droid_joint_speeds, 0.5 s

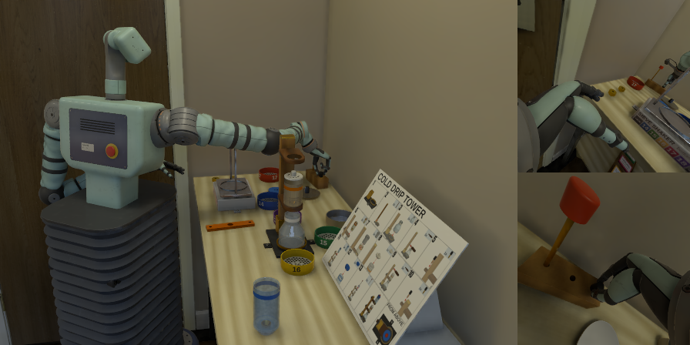R joints 58 58 -46 55 64 -87 102, 614 -530 862, 0 0 -100, 43 -90 0, 5, tips 13 26 105, 15 50 105, 5 37 59. L joints -5 16 -36 132 26 -53 88, 334 -23 876, 8 -92 -39, -99 -13 11, 81, tips 13 10 103, 18 -89 104, 3 -90 105. Torso joints 237. Base. Camera -1235 -1075 1570, 86 38 -35, 41 -91 0

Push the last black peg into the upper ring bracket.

[0.14, 0.18, 0.04, 0.25, 0.25, -0.31, 0.01, 1.00, 0.000, 0.000, 0.000, 0.000, 0.000, 0.000, 0.000, 0.000, -0.006, 0.00, 0.00, 0.00, 0.00, 0.00, 0.00, 0.00, 0.00, 0.000, 0.000, 0.000, 0.000, 0.000, 0.000, 0.000, 0.000, 0.000, -0.001, 0.000, 0.000, 0.000]
